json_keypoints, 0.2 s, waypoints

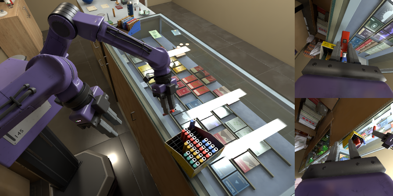R 518 8 212, 42 9 -90, -16 99 2, 30. L 628 235 65, 31 -32 -89, 52 85 -13, 23. Camera 713 -196 610, -26 63 -74, 94 33 -5
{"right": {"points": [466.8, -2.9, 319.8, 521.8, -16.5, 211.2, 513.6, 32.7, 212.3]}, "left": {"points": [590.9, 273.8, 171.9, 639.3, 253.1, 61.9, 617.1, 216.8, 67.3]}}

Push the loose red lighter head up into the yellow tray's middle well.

{"right": {"points": [476.4, -6.5, 295.6, 542.0, -16.6, 192.6, 532.0, 32.3, 193.5]}, "left": {"points": [582.3, 274.2, 163.9, 642.9, 230.1, 69.6, 631.9, 213.6, 72.4]}}
